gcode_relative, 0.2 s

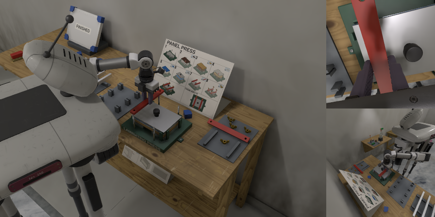R 566 165 133, 0 0 -100, 25 -97 0, 26. Base. Camera -38 -783 1029, 45 62 -65, 80 -59 -1

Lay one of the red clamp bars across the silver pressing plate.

G91 G1 X-0.3 Y0.6 Z-0.2 A-0.1 B-0.1 C0.4 S16.4
